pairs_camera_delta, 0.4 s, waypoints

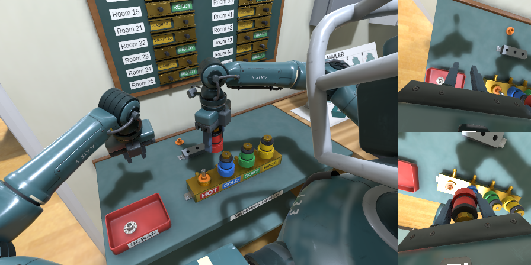R 45 28 613, 7 81 58, 57 -51 65, 53. L -177 66 583, -10 56 82, 89 -32 32, 29. Base. Camera 552, -7 -80 -59

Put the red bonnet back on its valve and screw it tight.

R: position x=-31 y=+70 z=+5 rotation rx=-1.0 ry=-9.0 rz=-6.4 grip=-9 | L: position x=-32 y=+7 z=+2 rotation rx=+0.0 ry=-0.2 rz=+0.1 | base forward=+0 left=+0 turn_left=+0.0
